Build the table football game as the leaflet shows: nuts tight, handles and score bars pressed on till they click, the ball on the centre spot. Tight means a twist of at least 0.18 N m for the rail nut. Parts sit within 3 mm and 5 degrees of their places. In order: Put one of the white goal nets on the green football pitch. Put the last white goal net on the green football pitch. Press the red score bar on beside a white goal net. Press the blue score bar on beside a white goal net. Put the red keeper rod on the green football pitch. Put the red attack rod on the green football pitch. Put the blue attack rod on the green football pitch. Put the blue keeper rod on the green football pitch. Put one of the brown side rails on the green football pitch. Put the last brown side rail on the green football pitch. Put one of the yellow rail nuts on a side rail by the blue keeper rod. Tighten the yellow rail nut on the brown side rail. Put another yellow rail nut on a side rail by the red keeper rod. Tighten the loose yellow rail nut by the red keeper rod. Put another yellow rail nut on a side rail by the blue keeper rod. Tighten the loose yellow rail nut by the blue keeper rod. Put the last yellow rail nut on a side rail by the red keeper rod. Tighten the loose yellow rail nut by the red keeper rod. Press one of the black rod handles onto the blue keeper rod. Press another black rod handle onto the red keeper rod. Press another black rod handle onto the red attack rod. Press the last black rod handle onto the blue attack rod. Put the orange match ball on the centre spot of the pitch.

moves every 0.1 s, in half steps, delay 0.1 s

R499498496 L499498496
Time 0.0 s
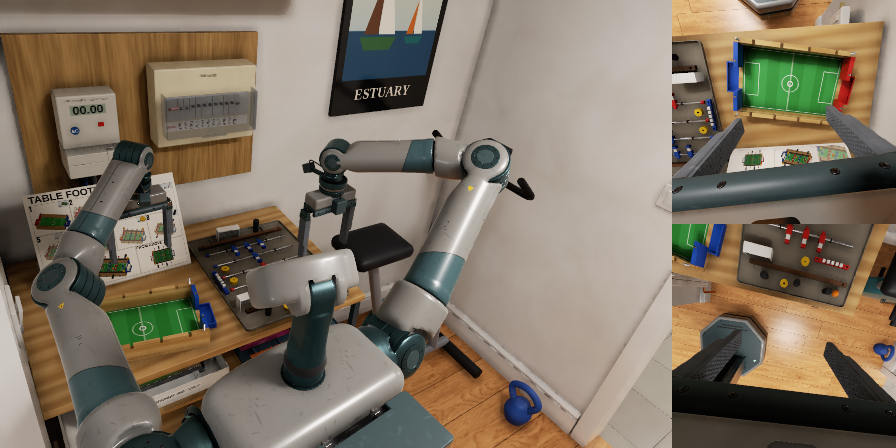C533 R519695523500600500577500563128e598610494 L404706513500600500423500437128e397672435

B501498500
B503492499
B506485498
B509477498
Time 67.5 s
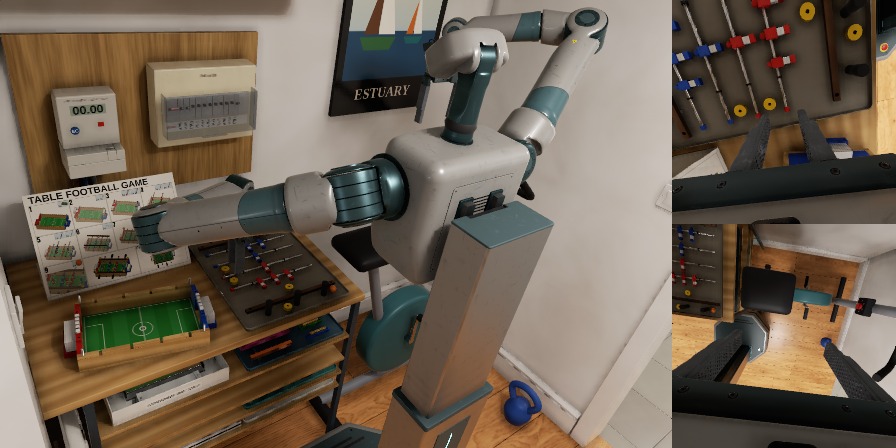C533 R599636632500600500582500557128e675551597 L460745559500600499551499414029e428661478

L566558623502490500500e566546627
L557562609502492502500e566542611
L542558578502494502500
L525548547
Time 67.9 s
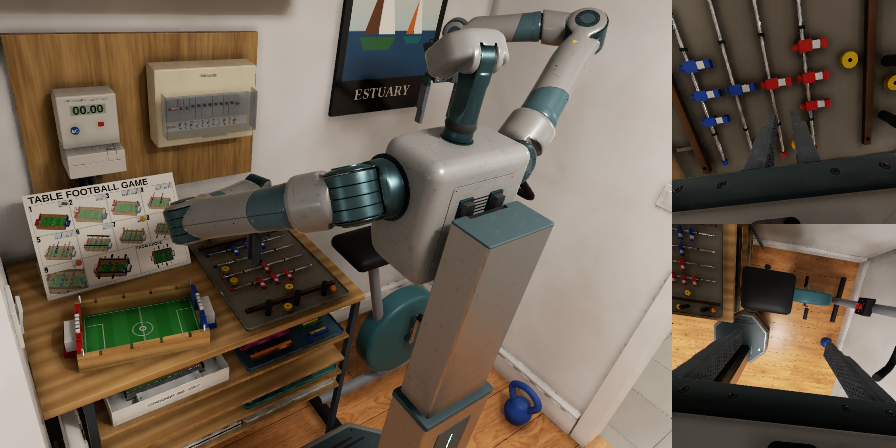C533 R599636632500600500582500557128e675551597 L470754579500600499556499417022e439669500

L511530521
hold
hold
hold
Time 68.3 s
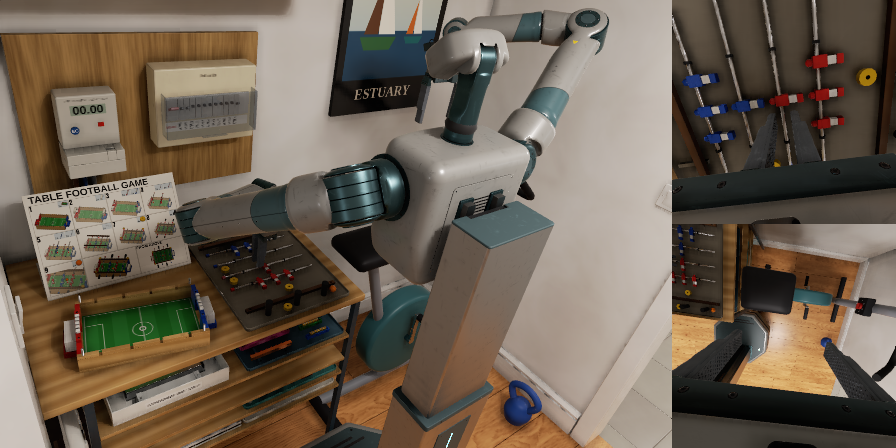C533 R599636632500600500582500557128e675552596 L473759584500600500557500418022e444673506

hold
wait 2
L499498496
hold
L497498496
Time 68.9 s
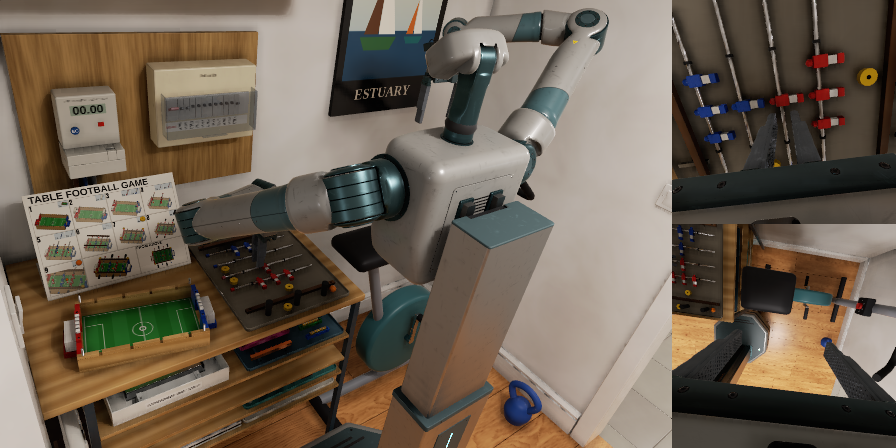C533 R599636632500600500582500557128e675552596 L472759584500600500557500418022e444673506

hold
hold
hold
L500512500
L500524502
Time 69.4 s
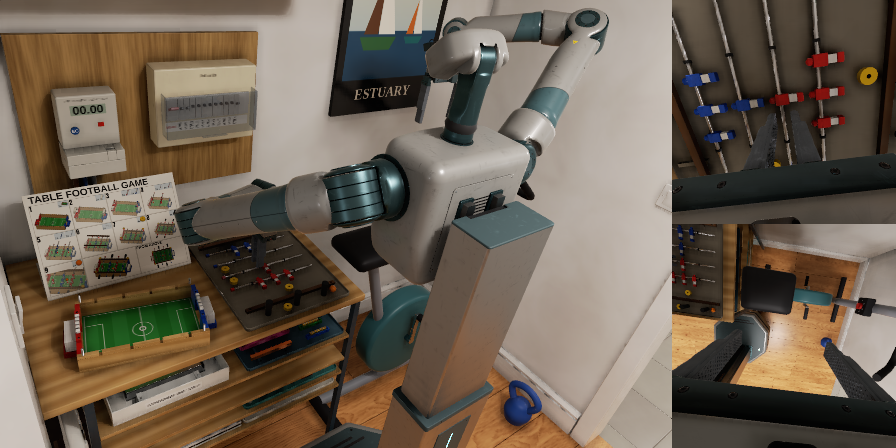C533 R599636632500600500582500557128e675552596 L472759584500600500557500418022e443673506

L502534502
L502532502
L500522500
hold
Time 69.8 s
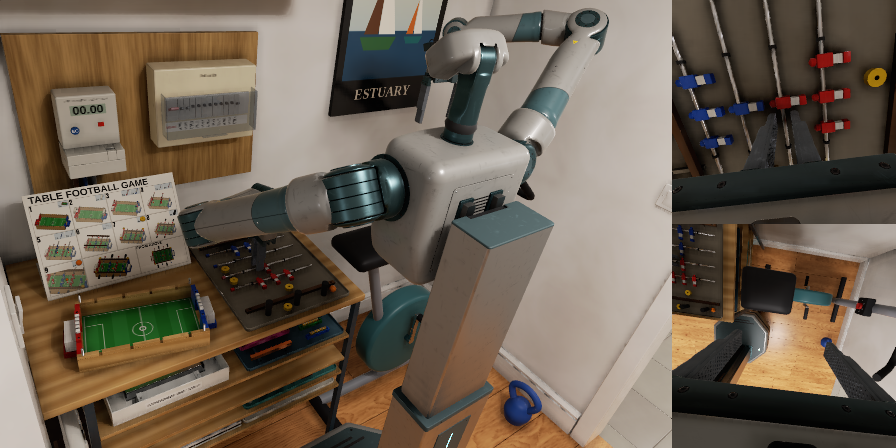C533 R599636632500600500582500557128e675552596 L472764584500600500557500418022e445675506

hold
L499500496502498500478
hold
hold
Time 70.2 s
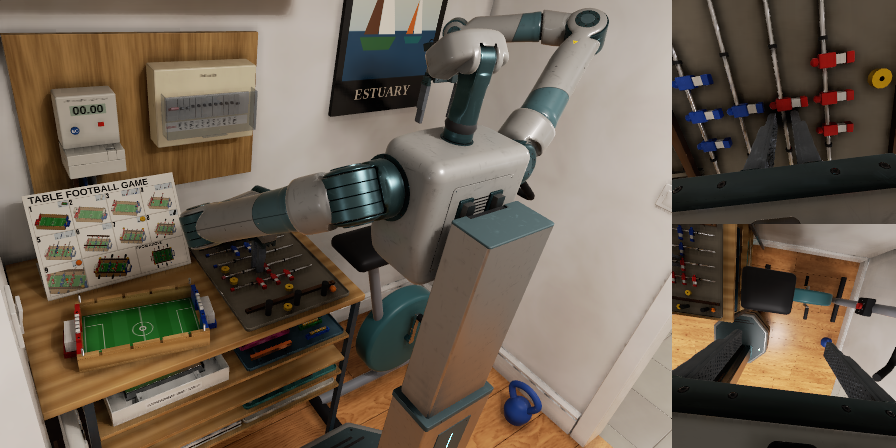C533 R599636632500600500582500557128e675552596 L472766584500600500557500418022e446676506

hold
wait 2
L502482498
L499464496500502498500
L488438488500508498500e474466492
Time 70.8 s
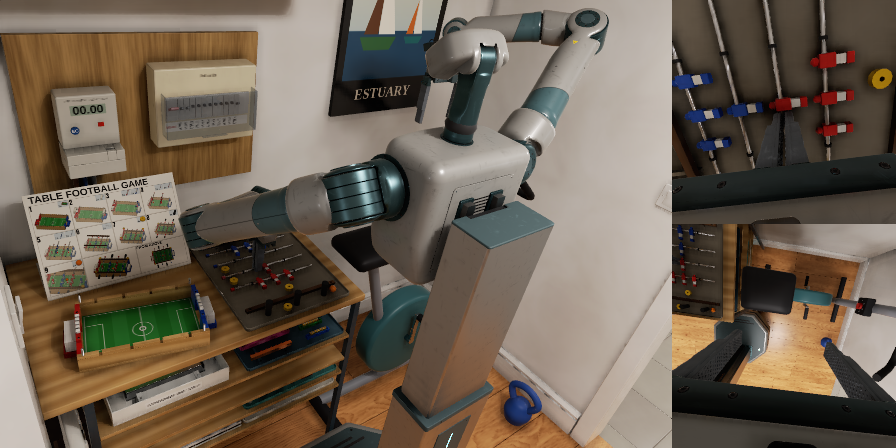C533 R599636632500600500582500557128e675552596 L472765584500600500557500418005e446676506

L472422474500516500500e460452480
L443418448500528500500e442442450
L417424422500542500500e434438423
L394436401500554498500e430436399
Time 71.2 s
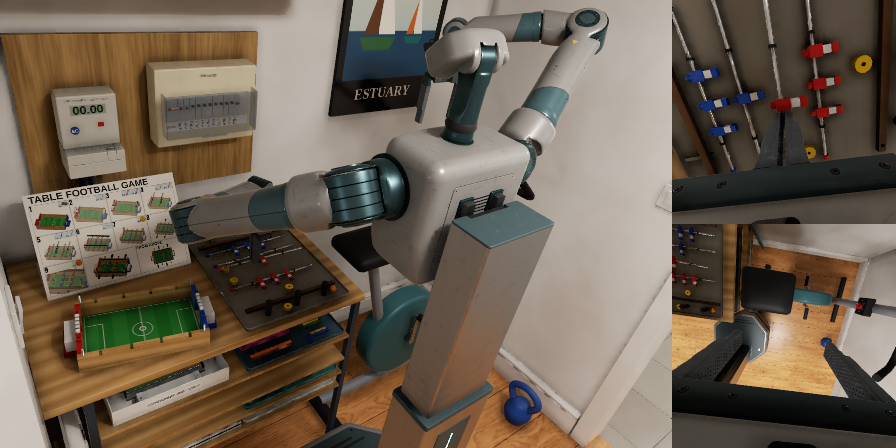C533 R599636632500600500582500557128e675551597 L468755581500600501551501414005e440669502

L380446391498562498500e434434387
L375458386498566500500e444438383
L375468386500566500500e453442382
L375474386500566500500e463446380
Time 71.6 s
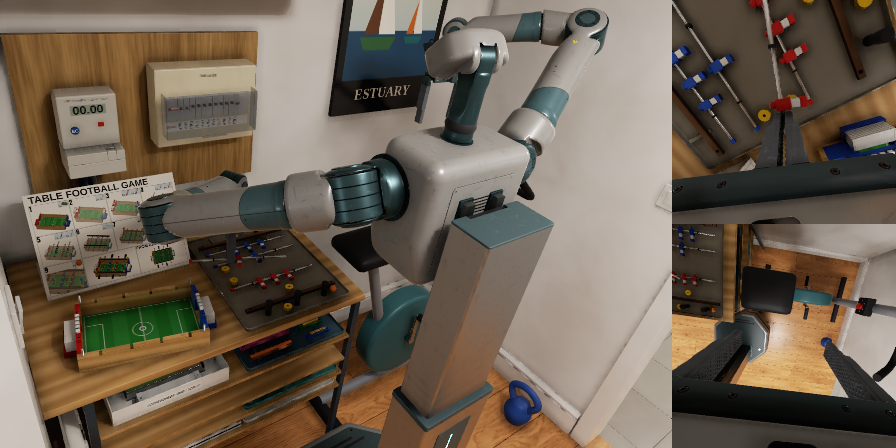C533 R599636632500600500582500557128e675552597 L453746567500600501525501403005e428659484

L373480384500566500500e472448387
L373484384500568500500e479450392
L371486384500568502500e486454399
L371490382498568502500e492458406
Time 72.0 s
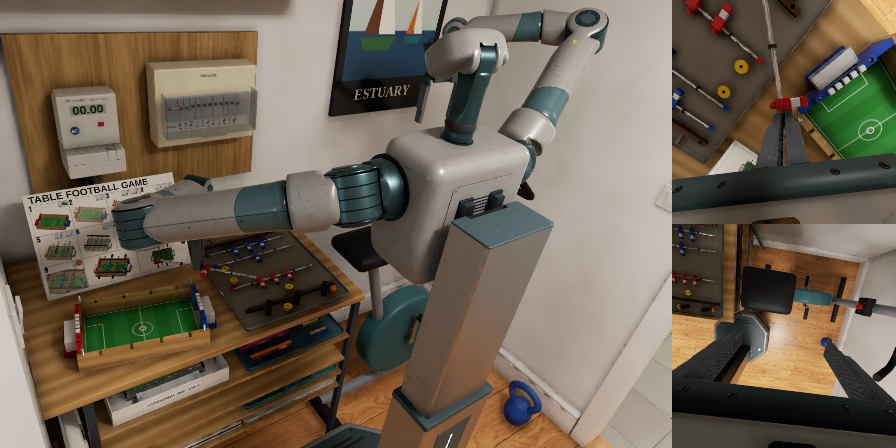C533 R599636632500600500582500557128e675552597 L429742546501600501483501402005e423650464

L371494382498566502500e497462413
L373498384500566502500
L373500384500568502500
L373506384500568502500
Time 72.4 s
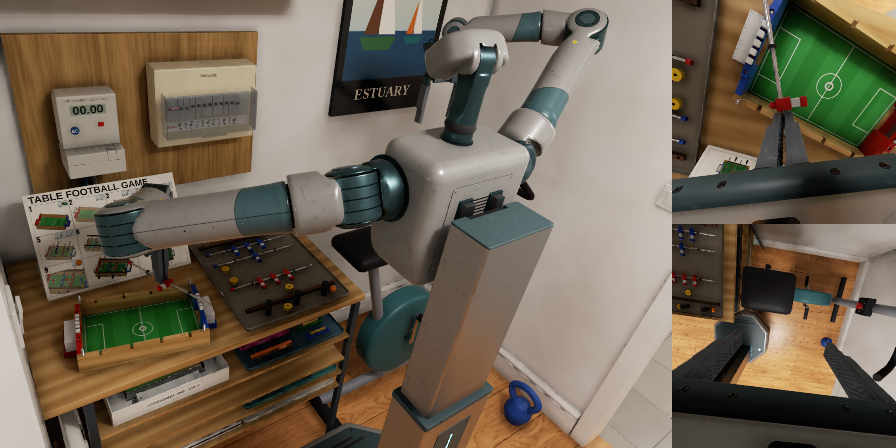C533 R599636632500600500582500557128e675552597 L408741527501600500447501415005e422643448

L375510386500568502500
L382518393500562502500
L396524405498556502500
L422528427498542502500
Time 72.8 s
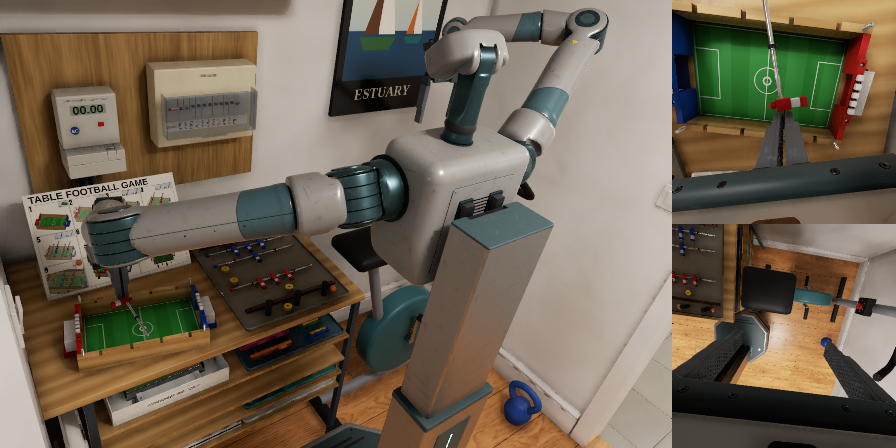C533 R599636632500600500582500557128e675552597 L387743509501600501420501441005e423641439

L450526453498528502500
L476518475500516502500
hold
hold
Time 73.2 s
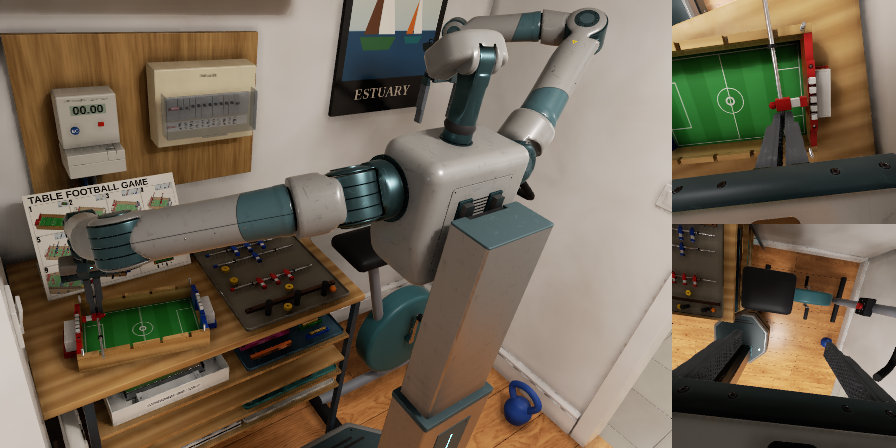C533 R599636632500600500582500557128e675552597 L377748499501600500410501457005e424642439

hold
hold
hold
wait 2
L505496503e499496506
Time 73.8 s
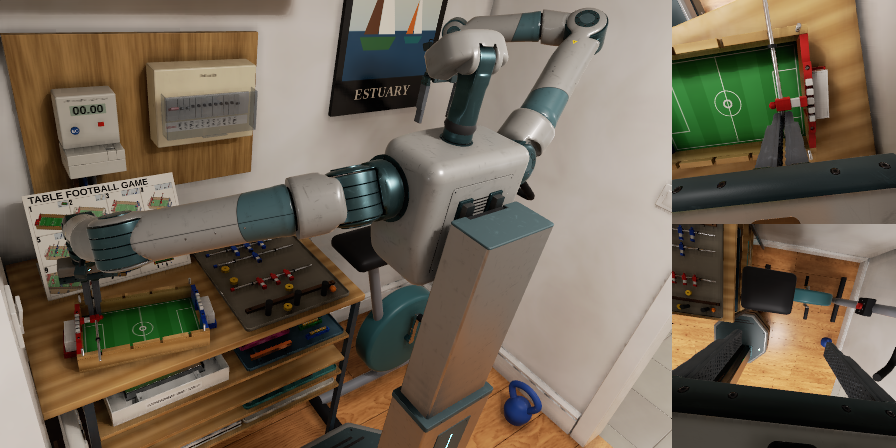C533 R599636632500600500582500557128e675552597 L376748499500600500409500458005e424643438

Le499496506
hold
hold
hold
L502510502
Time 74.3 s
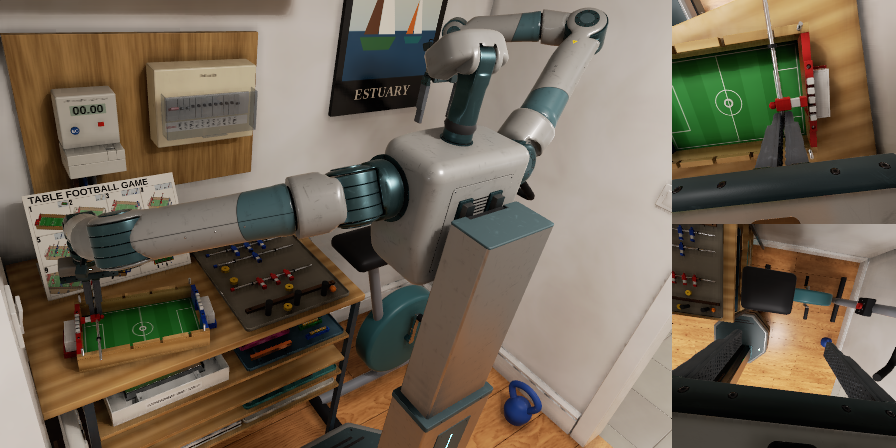C533 R599636632500600500582500557128e675552597 L377748499500600500409500458005e424642439

L500522502498502500500
L500528502
L500528500
L504524499
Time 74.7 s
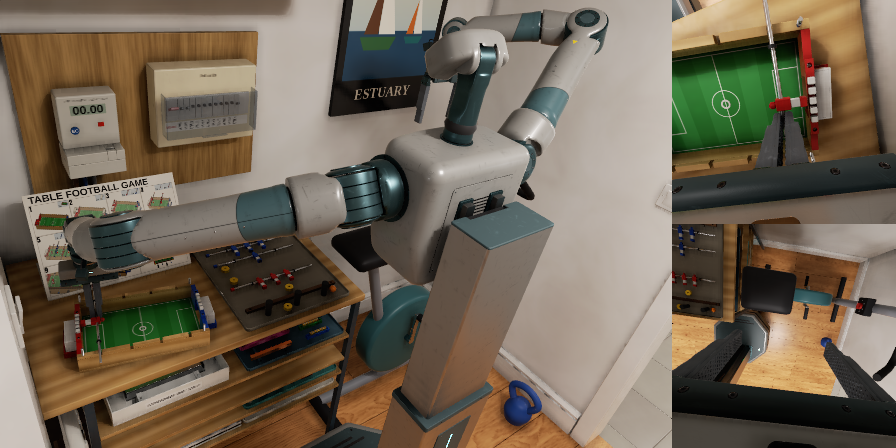C533 R599636632500600500582500557128e675552597 L376752500500600500409500459005e424644441

L504520497500500500514
L502512500500500500512
hold
L502500500
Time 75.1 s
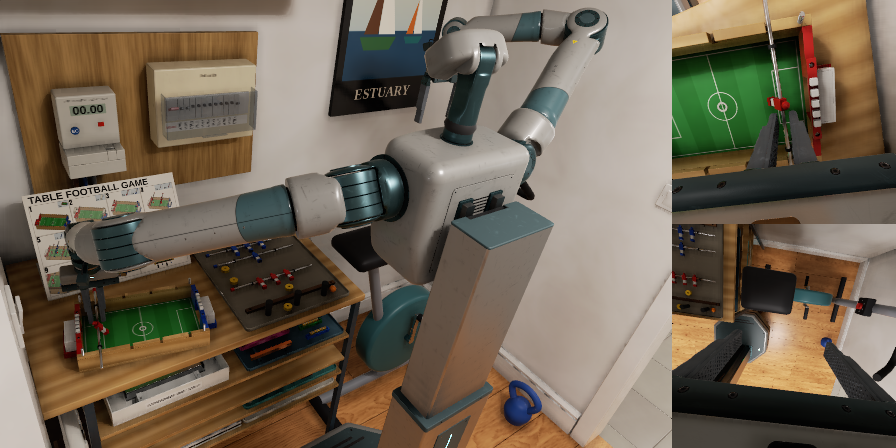C533 R599636632500600500582500557128e675552597 L376755500501600500409500459017e424646442

hold
hold
hold
hold
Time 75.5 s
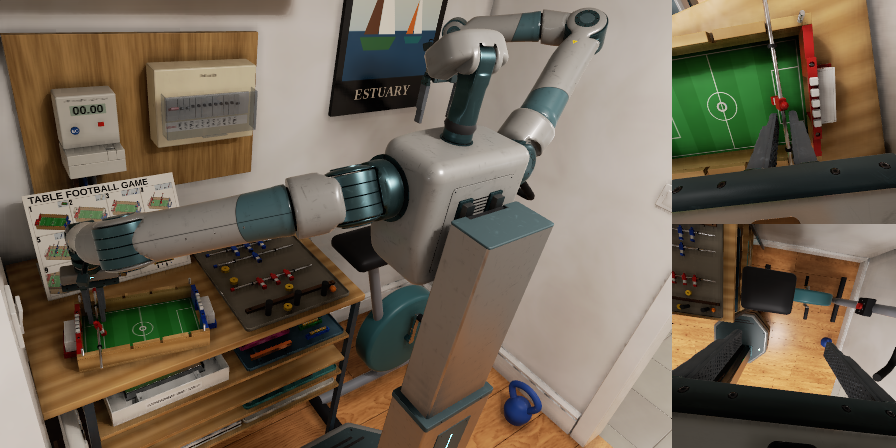C533 R599636632500600500582500557128e675552597 L376756500501600499409500459017e424646443

hold
L502498498
hold
hold
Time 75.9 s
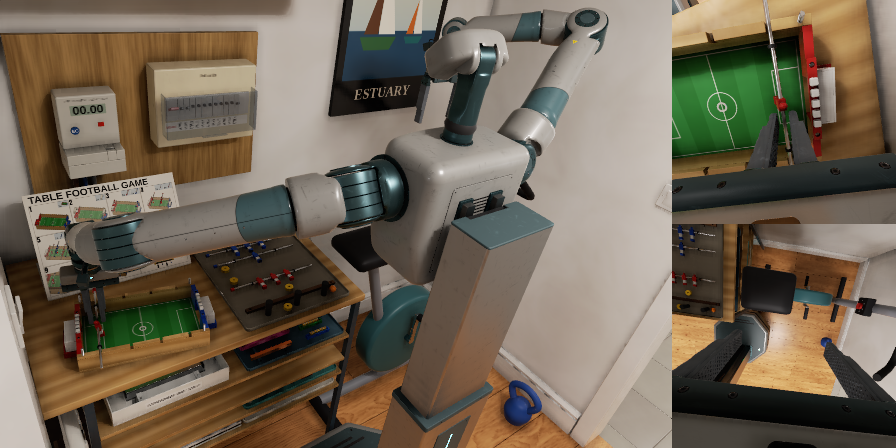C533 R599636632500600500582500557128e675552597 L376756499501600499409500459017e424646443

hold
hold
hold
hold
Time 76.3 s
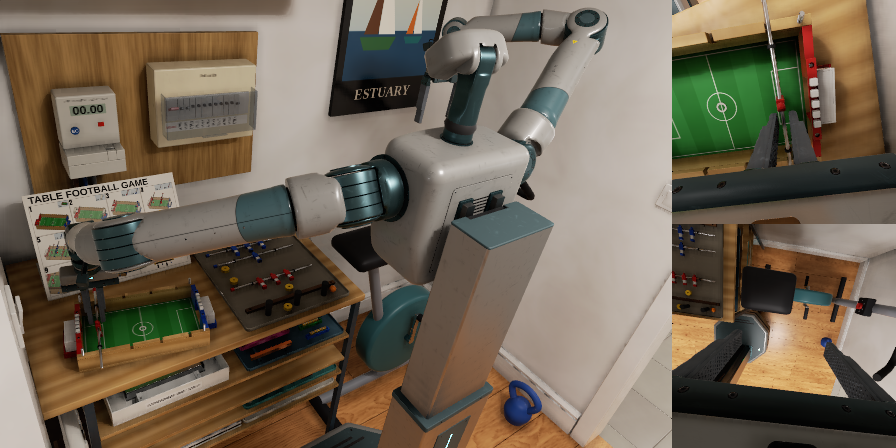C533 R599636632500600500582500557128e675552597 L376756499501600499409500459017e424646443

hold
L504482499
L504464499
L504442499
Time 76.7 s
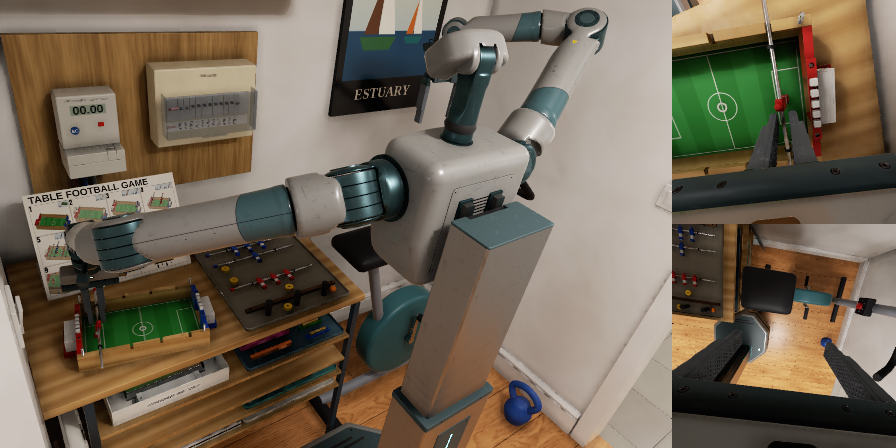C533 R599636632500600500582500557128e675552597 L377755499501600499409500459017e424646442

L507432503502498502500
L524436514500488500500
L549450531500476500500
L583464552500462500500e496484501
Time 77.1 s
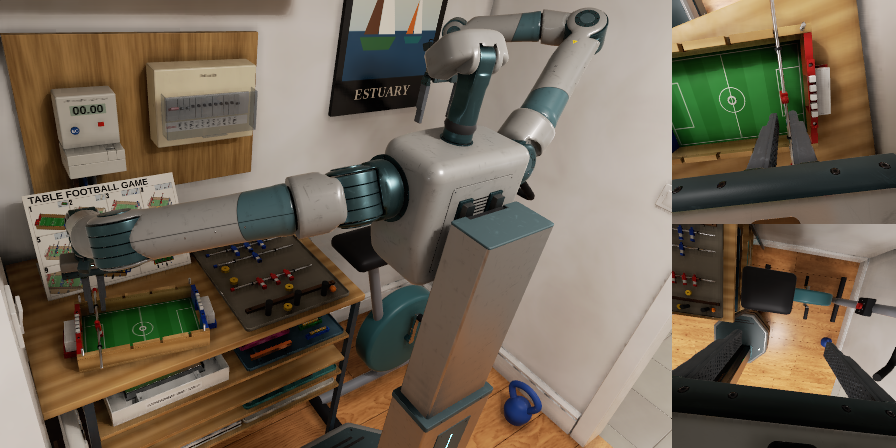C533 R599636632500600500582500557128e675552597 L378745501500600500410500456017e424641438

L608476570500450500500e496492511
L628486582500442498500e495502523
L637494588500436498505e495514535
L642500592502434498500e495522547
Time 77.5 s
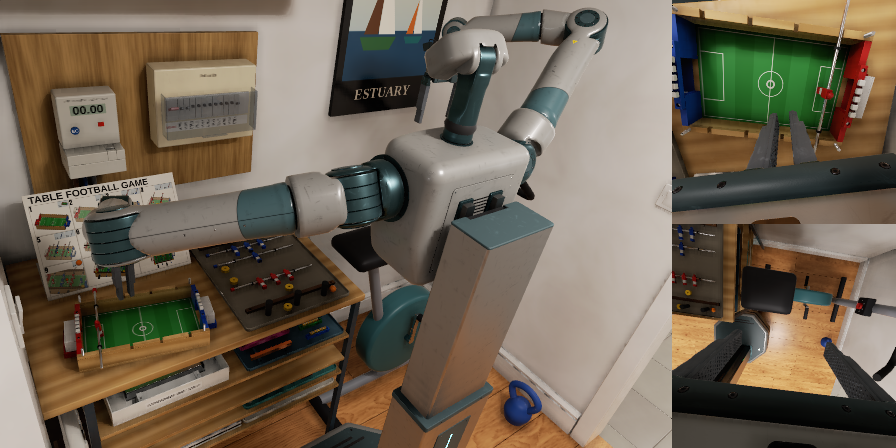C533 R599636632500600500582500557128e675552597 L395741512500600500426500433020e423639438

L642506592502432500500e496528555
L642508592502432500500
L641512590500434498500
L639514590500434498500
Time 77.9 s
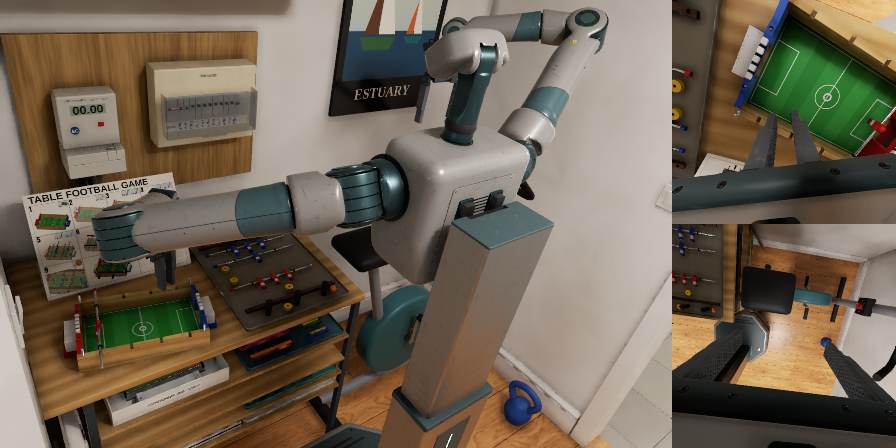C533 R599636632500600500582500557128e675551597 L418742527499600500456500410022e422643446

L640516592500434498500
L638516592502434500500e514554601
L639520590502434500500e520556606
L639522590502434500500e527560611
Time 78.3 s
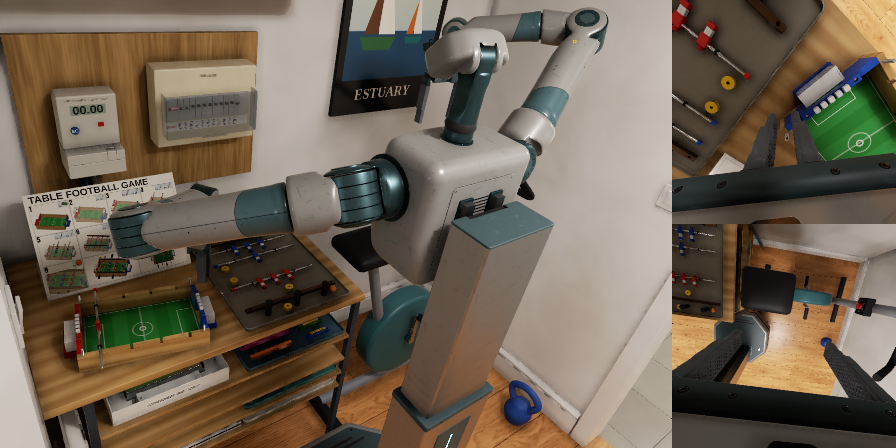C533 R599636632500600500582500557128e675551597 L440745543500600500491500400022e424652461

L639526590500434498500
L637530590500434498500
L635534587500436500500
L626538580502440500500e562570604
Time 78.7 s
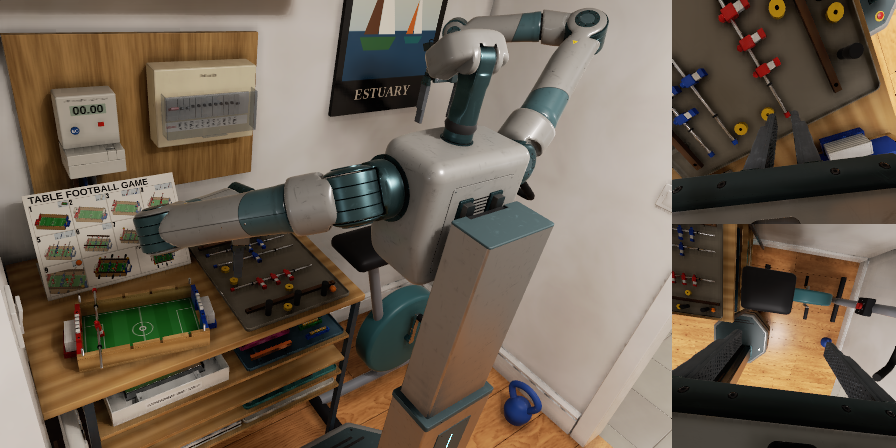C533 R599636632500600500582500557128e675552597 L460749556500600500524500403022e429662479

L610540570502448500500e563562592
L581538550502462500500
L551534531502474500500
L526522514
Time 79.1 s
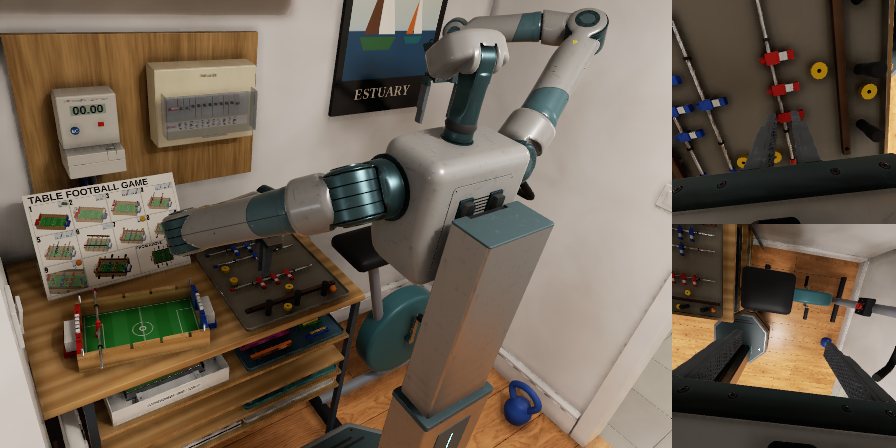C533 R599636632500600500582500557128e675552596 L480757569500600500554500416022e439673494

hold
hold
L500500498500500500500
hold
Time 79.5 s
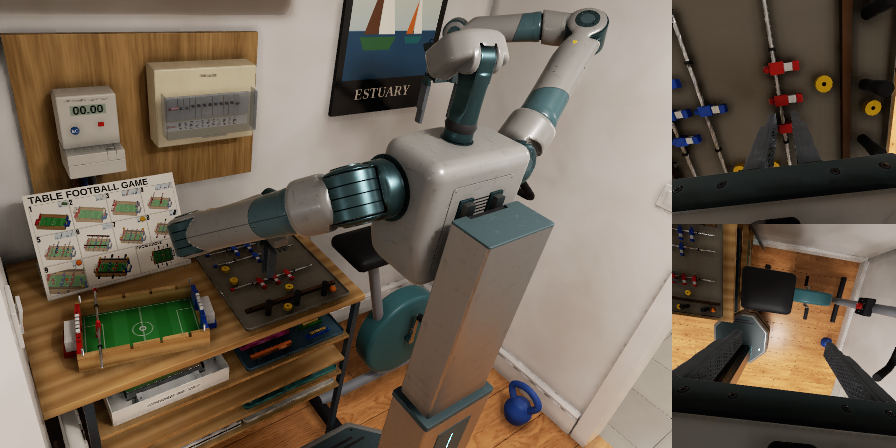C533 R599636632500600500582500557128e675552596 L482759570500600500557500418022e441676497

hold
hold
hold
hold
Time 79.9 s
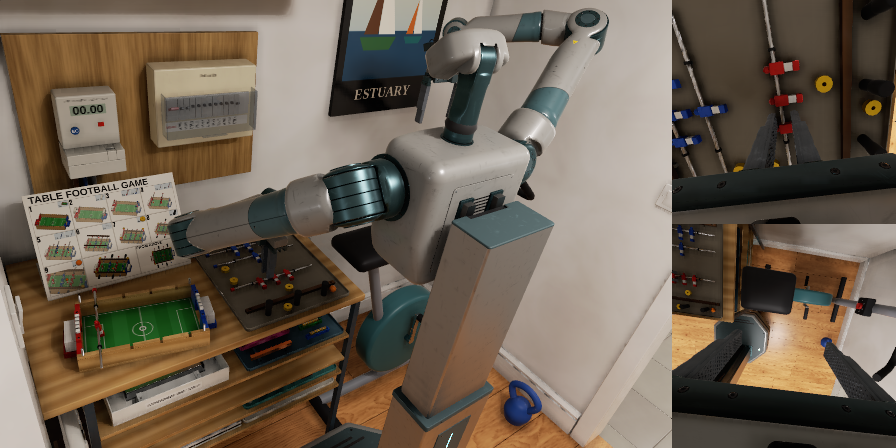C533 R599636632500600500582500557128e675552597 L482759570500600500557500418022e441676497

hold
hold
hold
hold
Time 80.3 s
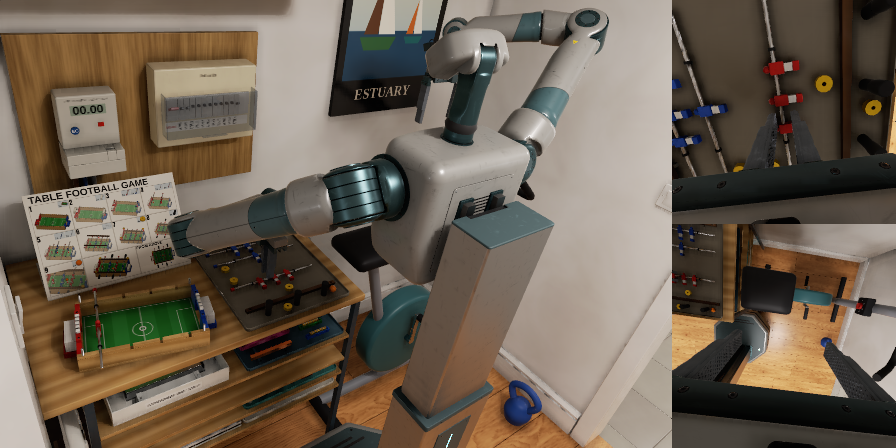C533 R599636632500600500582500557128e675552597 L482759570500600500557500418022e441676497

hold
hold
hold
hold
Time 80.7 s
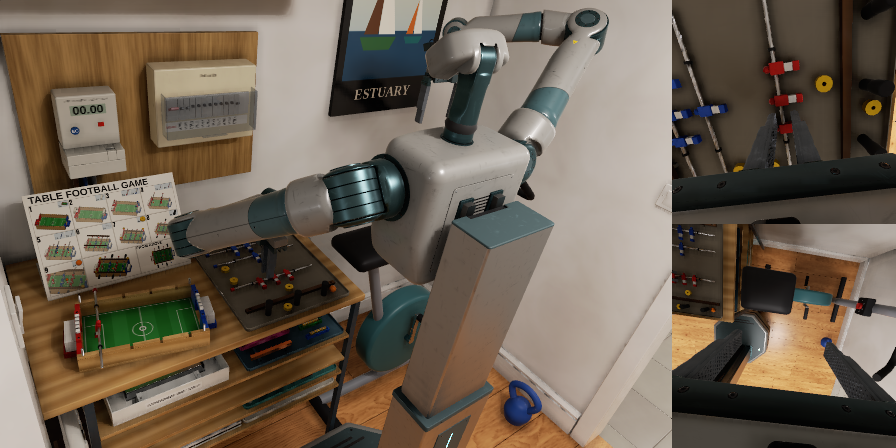C533 R599636632500600500582500557128e675552597 L482759570500600500557500418022e441676497

hold
hold
hold
L498512500
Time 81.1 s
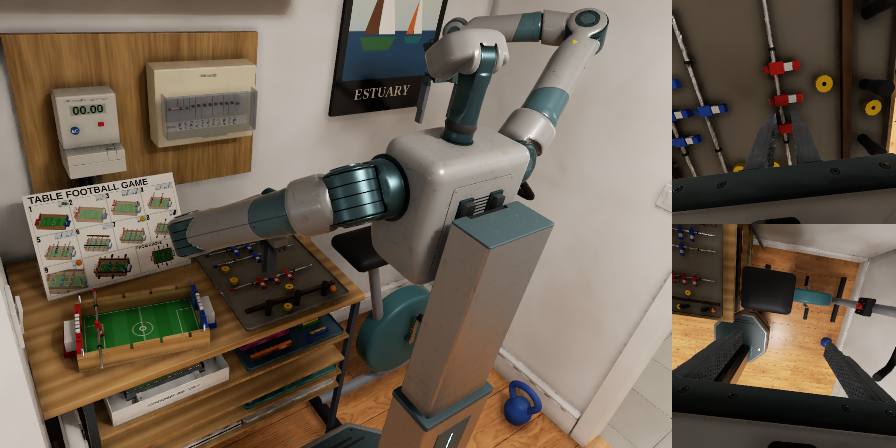C533 R599636632500600500582500557128e675552597 L482759570500600500557500418022e441676497

L496526503
L498536502500502500500
L498536500
L500524500
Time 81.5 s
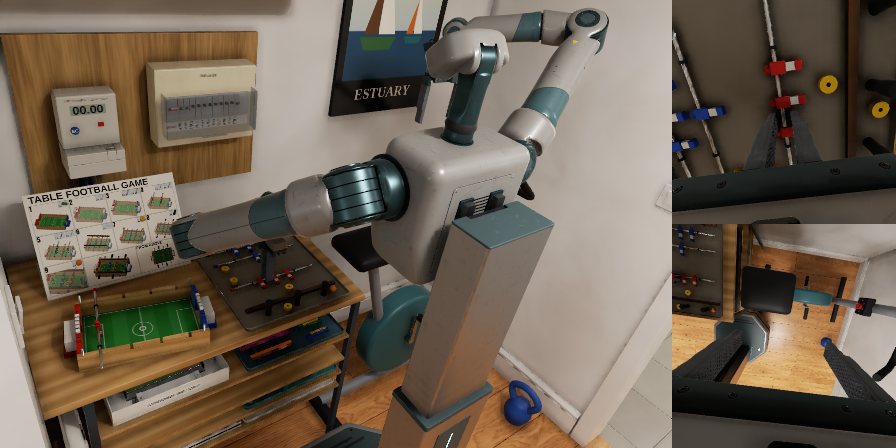C533 R599636632500600500582500557128e675552597 L481763571500600500557500418022e443677497

L500512500
hold
L500500498502500500478
hold
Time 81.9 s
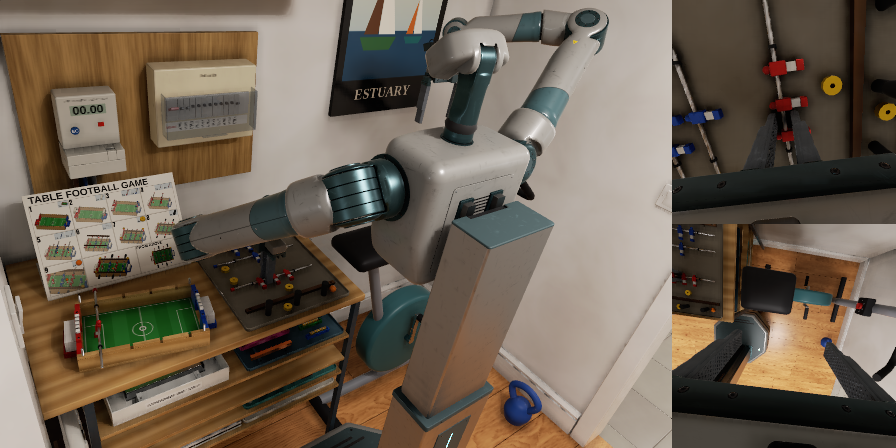C533 R599636632500600500582500557128e675552597 L481766571500600500556500417022e444679497

hold
hold
hold
hold
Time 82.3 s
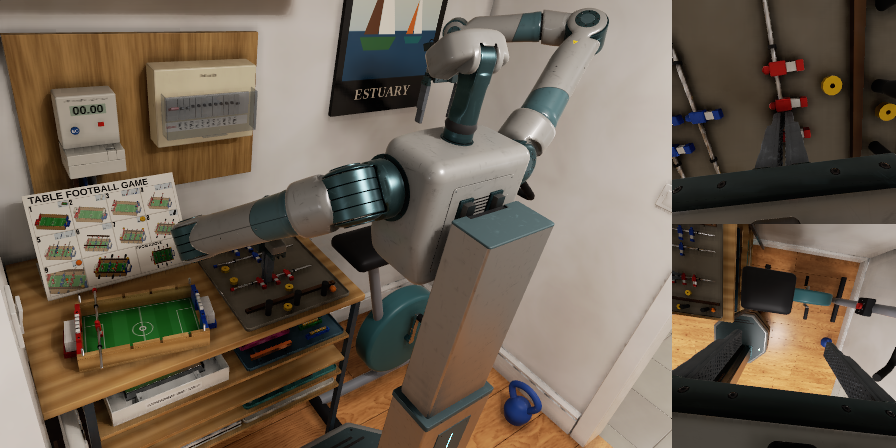C533 R599636632500600500582500557128e675552597 L481766571500600500556500417005e444679497

hold
hold
L498500498
hold
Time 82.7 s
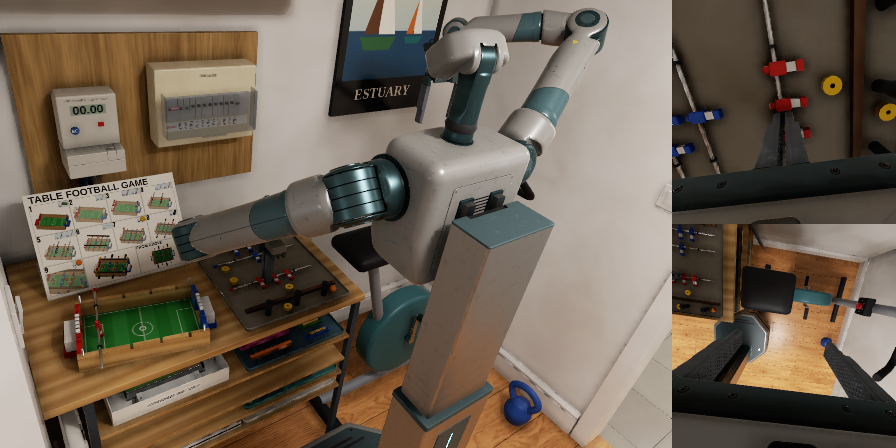C533 R599636632500600500582500557128e675552597 L481766571500600500556500417005e444679497

hold
L499500496500500500500
hold
hold
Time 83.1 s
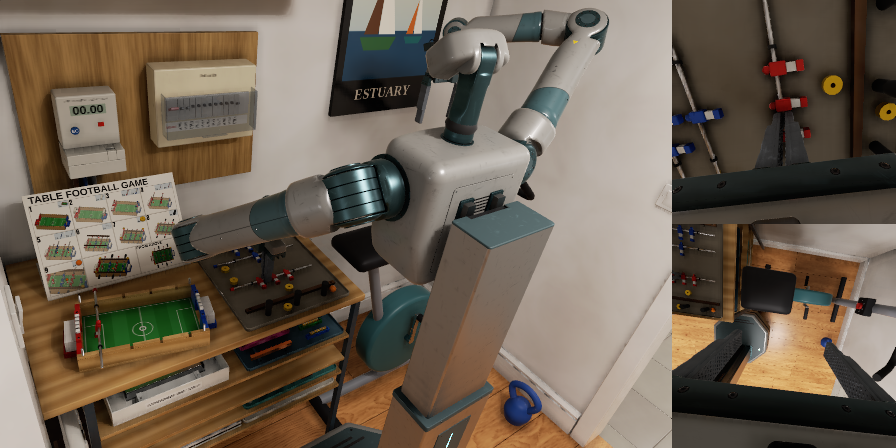C533 R599636632500600500582500557128e675552597 L481766571500600500556500417005e444679497

hold
hold
hold
hold
